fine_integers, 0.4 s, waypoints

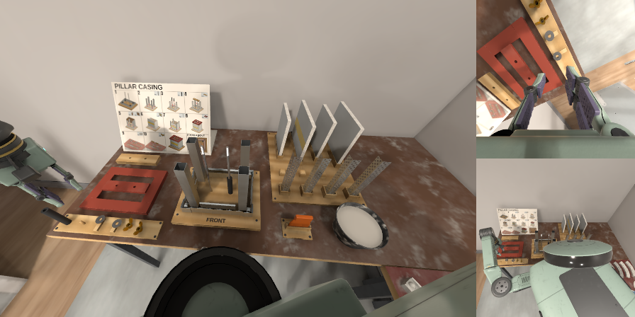R 587 349 156, -1 -1 -100, -62 79 0, 36. Base. Head -17 47. Camera 232 -24 528, 65 -20 -73, -30 -95 0
58705,34874,15585,10193,-29636,52,3637,0,0,0,-3021,8187

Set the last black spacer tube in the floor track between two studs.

59860,44710,11795,13336,-28488,8,3639,-4,15,-1,-3022,8185
